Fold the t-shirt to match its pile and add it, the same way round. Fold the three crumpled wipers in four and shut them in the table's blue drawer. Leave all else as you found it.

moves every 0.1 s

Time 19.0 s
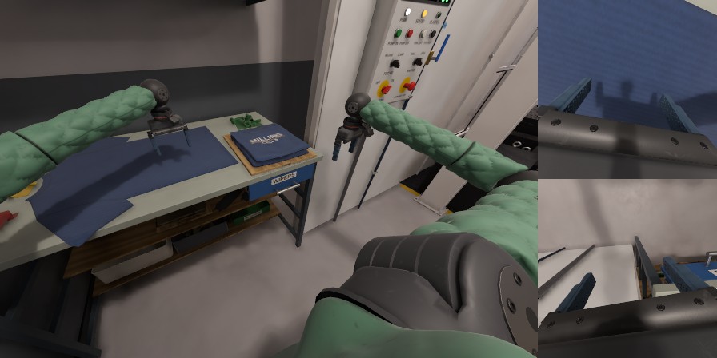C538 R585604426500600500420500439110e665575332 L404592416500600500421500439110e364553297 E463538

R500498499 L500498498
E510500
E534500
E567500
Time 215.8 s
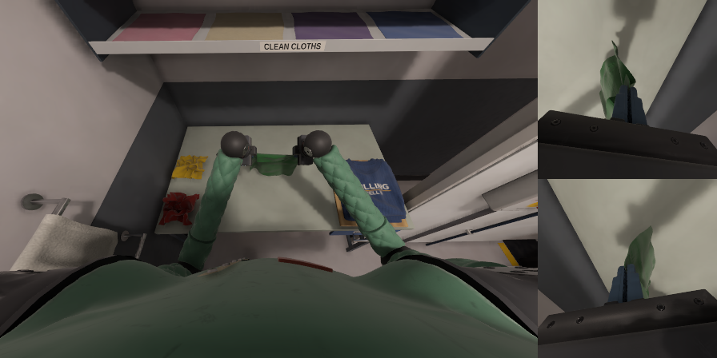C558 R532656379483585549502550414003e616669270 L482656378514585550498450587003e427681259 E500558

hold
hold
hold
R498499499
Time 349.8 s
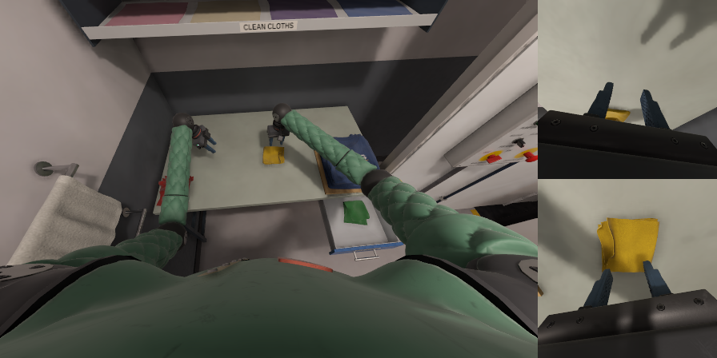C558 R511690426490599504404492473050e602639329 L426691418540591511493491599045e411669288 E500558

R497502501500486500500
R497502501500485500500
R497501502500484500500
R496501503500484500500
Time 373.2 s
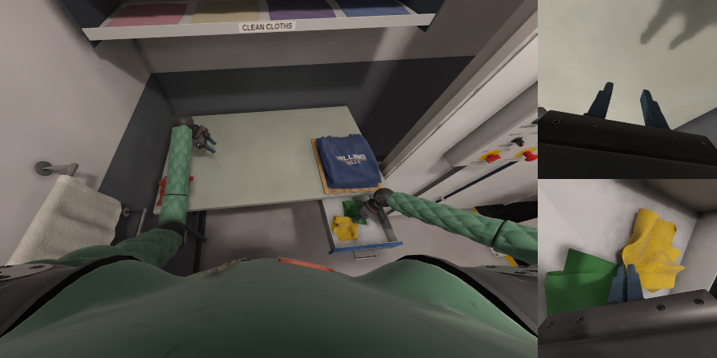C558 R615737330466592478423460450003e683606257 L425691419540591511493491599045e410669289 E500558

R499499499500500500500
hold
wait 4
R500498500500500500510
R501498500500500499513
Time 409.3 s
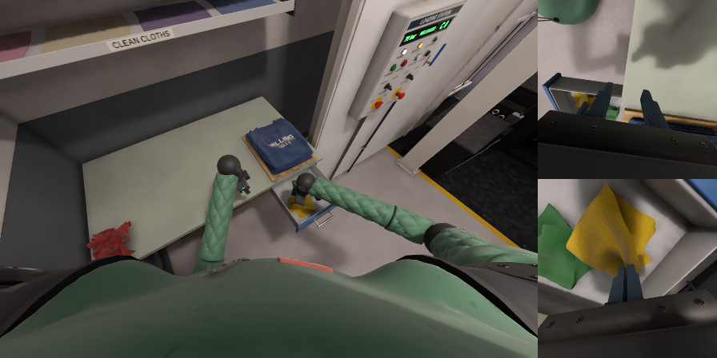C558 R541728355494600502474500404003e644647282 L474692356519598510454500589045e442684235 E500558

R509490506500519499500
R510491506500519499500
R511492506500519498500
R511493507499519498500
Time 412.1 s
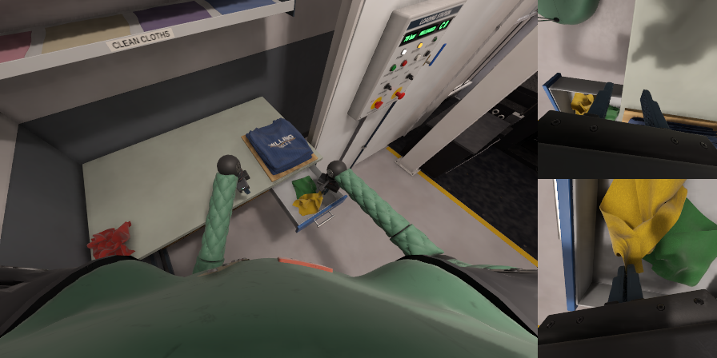C558 R579727368497600495416500555003e639658260 L474692356519598510454500589045e442684235 E500558

R509503499498519501500
R507502499499519501500e493506496
R506502499499518501500
R505502499499516501500
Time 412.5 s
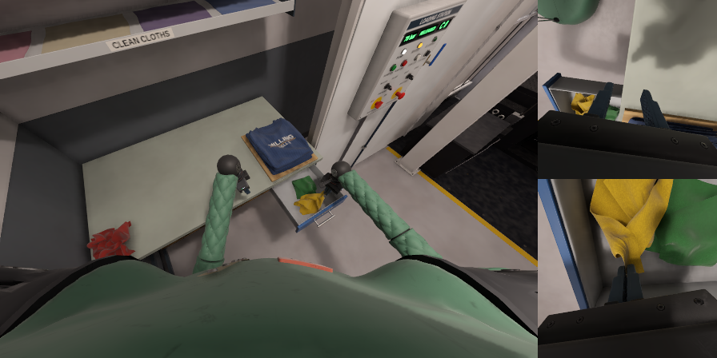C558 R583729368493600494437500577003e637660256 L474692356519598510454500589045e442684235 E500558

R503501500499513501500
R502499500500508500500
hold
hold
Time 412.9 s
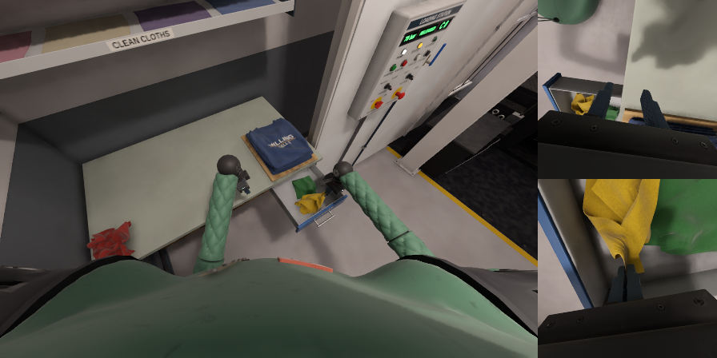C558 R584730369492599495447500585003e635662255 L474692356519598510454500589045e442684235 E500558

hold
L500499500
L505498501
L513497504e500499512
L524495507501501499500e496499518
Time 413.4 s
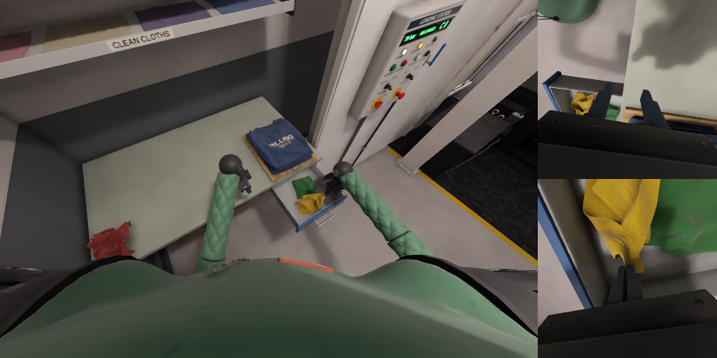C558 R584730369492599495447500585003e635662255 L477692357519598510454500589045e442684237 E500558

L534494510502501498500e493499523
L543494510502501497500e492499528
L550494509e491498533
L556496506501500497500e490497537
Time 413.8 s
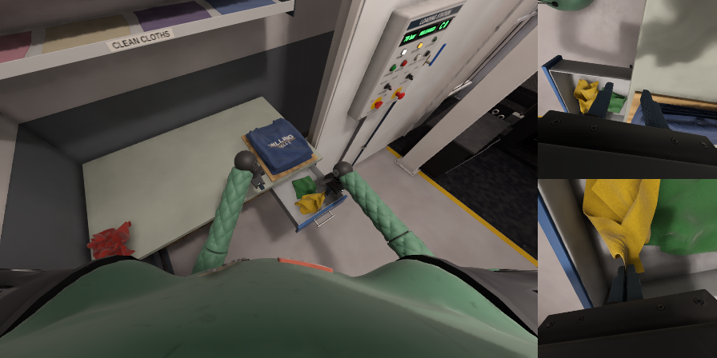C558 R584730369492600495447500585003e635662255 L494690362521597511455499589045e439683247 E500558

L559498502e489495539
L559501497500501498500e487493541
L557505492499500499500e487492543
L554510487498499500500e486490544
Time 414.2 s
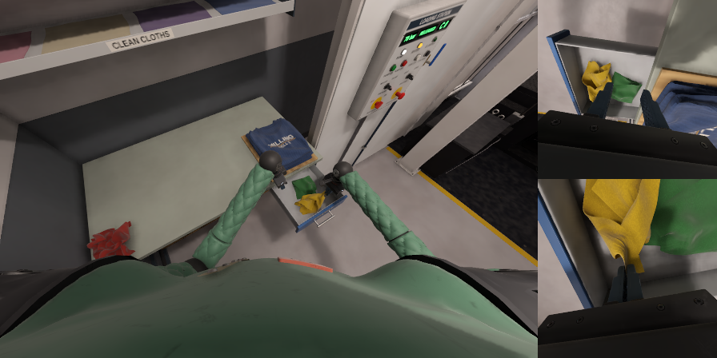C558 R584730368492599495447500585003e635662254 L518691361522597511455500589045e433681262 E500558

L548516483498499501500e486489543
R499498499 L539520480497499502500e485487541
L530524478497498502500e486487538
L521525478497497503500e486487535
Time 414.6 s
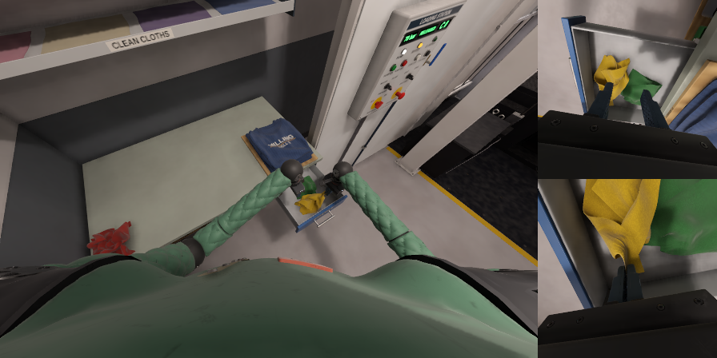C558 R584730368492599495447500585003e635662254 L536700354518598509453501588045e426676278 E500558

L514528479497497504500e488487533
L508526482498497504500e490487529
L503523484498497504500e491488524
L499519487498497503500e493490519
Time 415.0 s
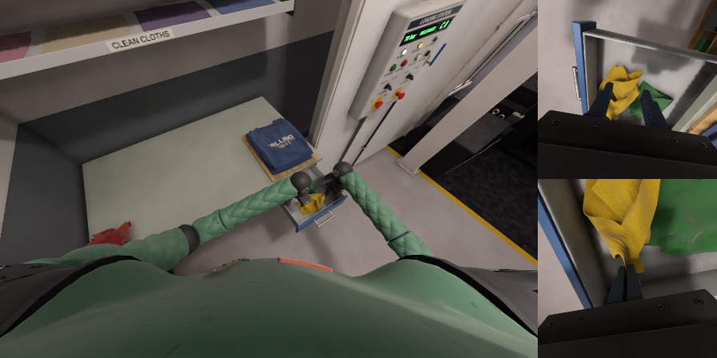C558 R584730368492599495447500585003e635661254 L540710347512599507449500586045e421671289 E500558

L497515491499497502500e495493515
L497509494e498496510
L499504496e501497506
L499500498499500500500
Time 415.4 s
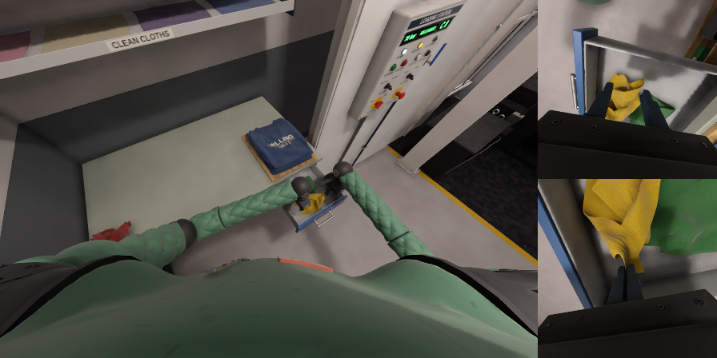C558 R584730368492599495447500585003e635661254 L540716344509599506447500585045e418669293 E500558

hold
hold
L500499499500501500497
L501503499500503500500
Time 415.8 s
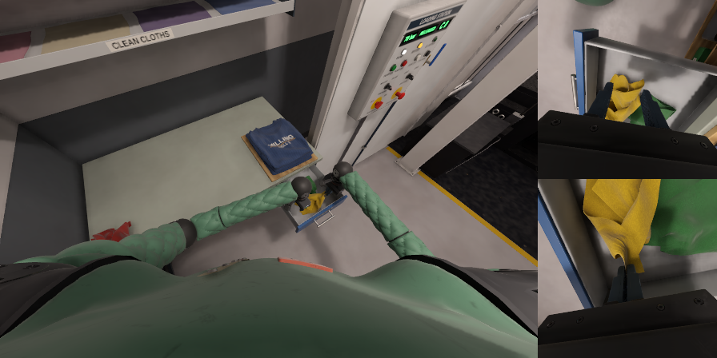C558 R584730368492599495447500585003e635662254 L540716344509599505447500585045e418669293 E500558

L503508500501506500500
L506515501501508500500
L508521501500510500497
L510526502500511500500
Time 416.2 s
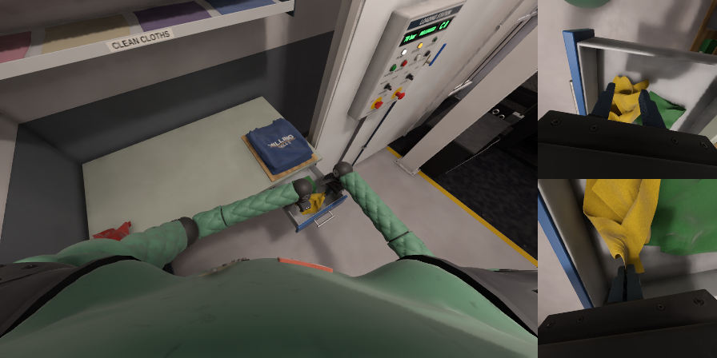C558 R584730368492600495447500585003e635662254 L542723344509599504457500590039e420669295 E500558

L510527502500510500500
L508525503500509500500
L507522502500508499500
L506518502
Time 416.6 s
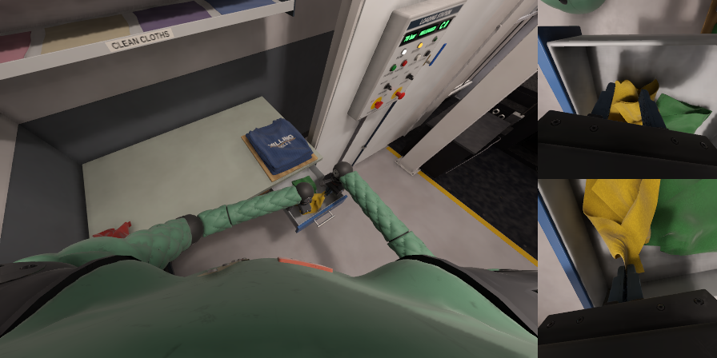C558 R584730368492599495447500585003e635662254 L546734346510599503469500595039e424668297 E500558

L505515502
L504512502
L503511502
L502510501
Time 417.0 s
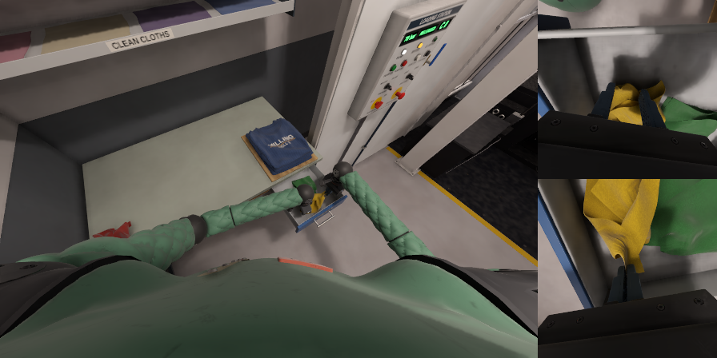C558 R584730368492599495447500585003e635662254 L548740347510599503470500595039e427669297 E500558

L501509500
L501506499500500500497
L500504499
hold
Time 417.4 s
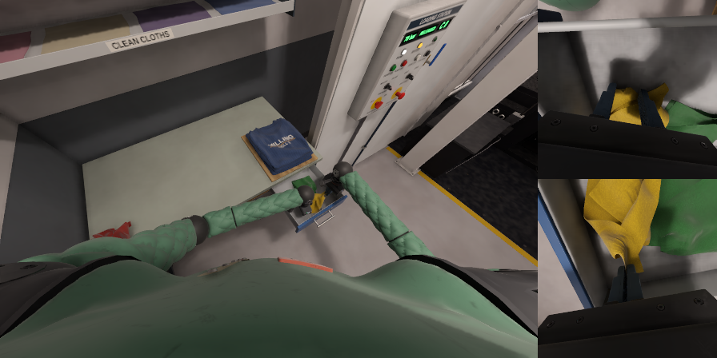C558 R584730368492599495447500585003e635662254 L549743347510599503470500595036e429669296 E500558

L499502499
hold
hold
L499502499500500500503
L499502499500500500503
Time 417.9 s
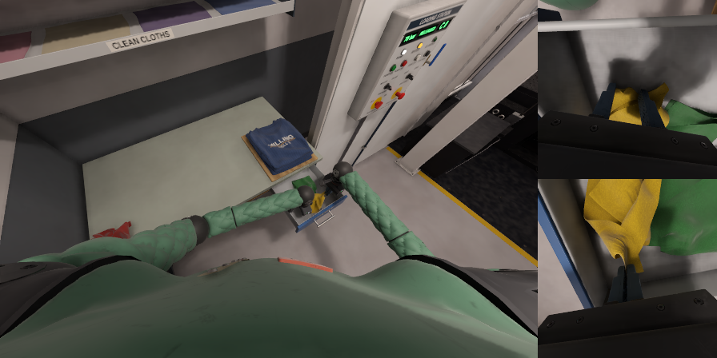C558 R584730368492599495447500585003e635662254 L549743348510599504470499595039e429669296 E500558

hold
L498502499499500500497
hold
hold
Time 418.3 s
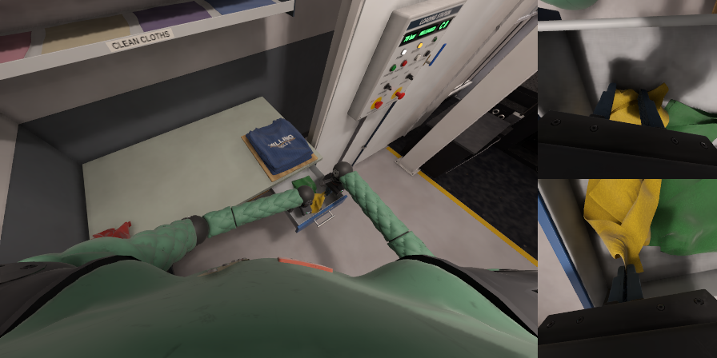C558 R584730368492599495447500585003e635662254 L549743348510599504470500595036e429669296 E500558

L498502499499500500497
L498502500499500500492
L498502501
L498502502500500501495
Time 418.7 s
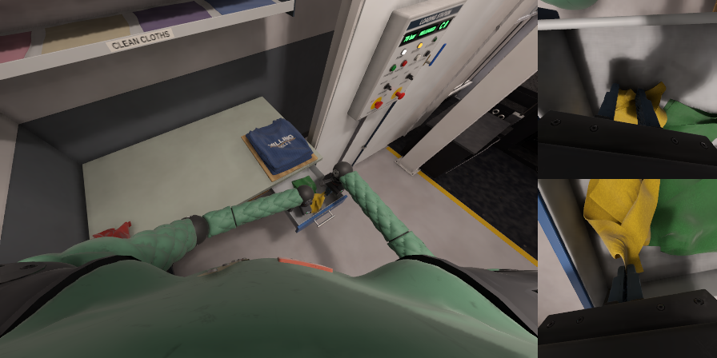C558 R584730368492599495447500585003e635662254 L549743348510599503470500595023e429669297 E500558

L497502502
L497502501499500500495
L497502502
L497502502500500500495
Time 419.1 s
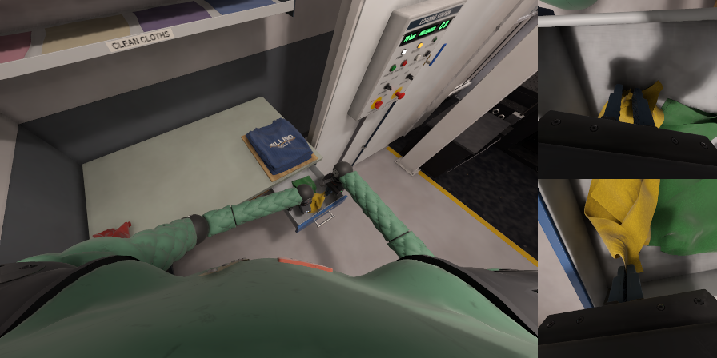C558 R584730368492599495447500585003e635662254 L549743350510599503470500595013e429669297 E500558

L497502502
L497502502500500501494
L497502502499500501494
L498502501499500500495
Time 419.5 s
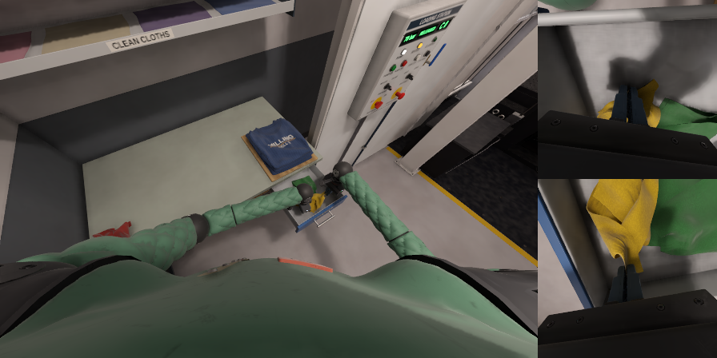C558 R584730368492599495447500585003e635662254 L548743350510599503470500596004e429668298 E500558

L498502501
hold
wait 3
R499497500 L497498499500499501500
R500496500 L496494499500497501500
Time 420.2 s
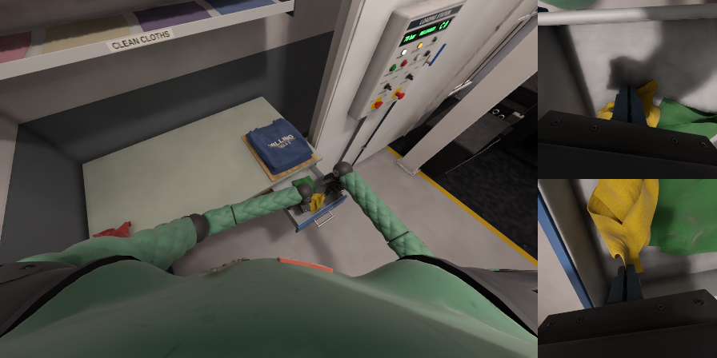C558 R584730368492599495447500585003e635662254 L548743351510599503470500595002e429668298 E500558

R500494500 L496486498500496500500
R500492500 L496479497500496500500
R500491501 L496476496500496500500
R501490501 L496476495500495500500
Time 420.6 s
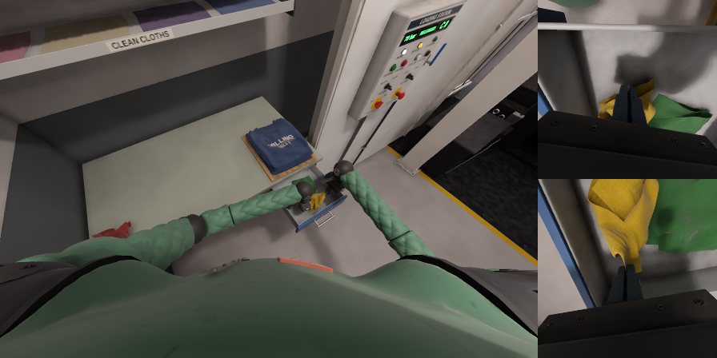C558 R584728368492599495447500585003e635661254 L547737350510599503465500594002e426669297 E500558

R501487501 L495475495500495500500e495499503
R500484501 L495474496501495499500
R500480501 L496472496501495499500
R500477501 L496471494500495499500
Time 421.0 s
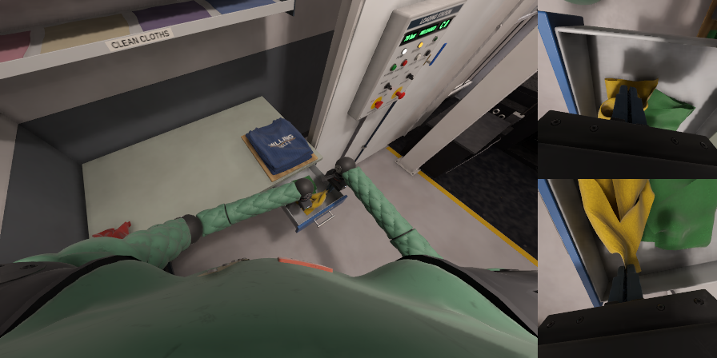C558 R584721369492600495447500585003e637660255 L545725348511599505458500591002e423668296 E500558

R500474500 L496469494500495499500
R500473500500500499500 L496468494500495499500
R500473500 L497469496501495499500
R500473500 L497470496501496499500
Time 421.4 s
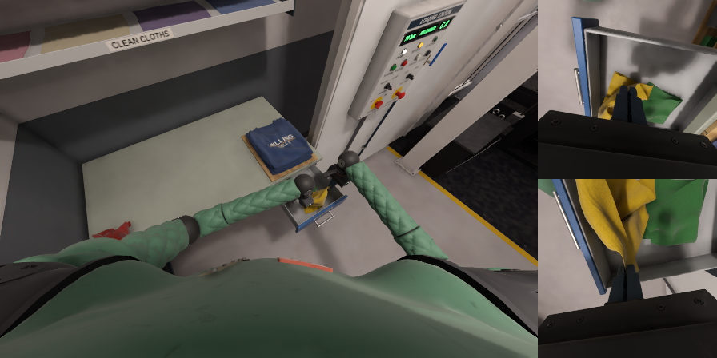C558 R585711370492600495447500585003e639658256 L544713346512599506451500587002e421668296 E500558

R499473500501500500500 L497470496501497499500
R500472500 L498469497
R500470499500500499500 L498468497500499500500
R500468499e506493510 L499467496500499500500
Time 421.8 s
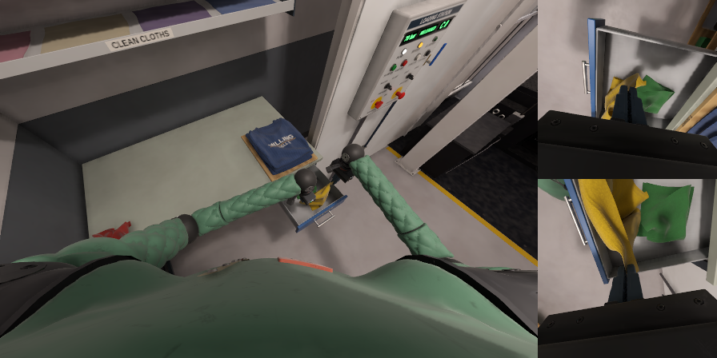C558 R585700370493600496446500584003e641656258 L543700345512599508449500586002e420668297 E500558

R500468499e506493510 L499467496
R500467499e507492511 L499467496500499500500
R499470499e512488513 L499469496
R500471499501500499500e520480515 L499471497500499499500
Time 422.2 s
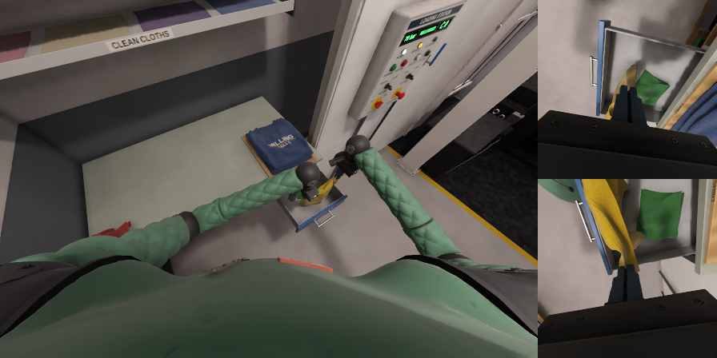C558 R585687370493600496447500584003e645653261 L543687344512599508448500585002e422666299 E500558

R500474499e523476516 L499474498
R500478499e521477515 L499478497500499500500
R500483499e513485512 L499484498
R499489498e504494507 L499490498
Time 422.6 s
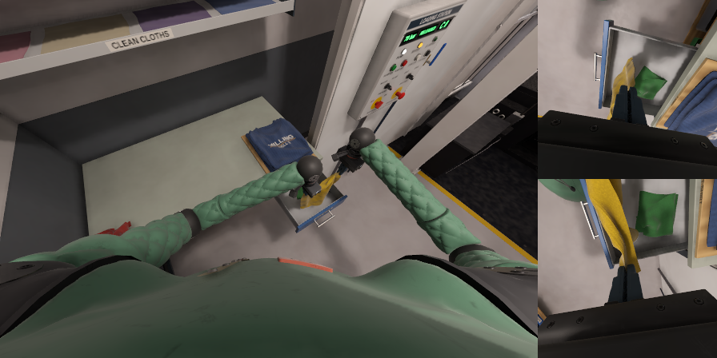C558 R586678370494600497446500584003e654644266 L543678343513599508447500585002e423666301 E500558

R498494498 L499494498
hold
hold
hold
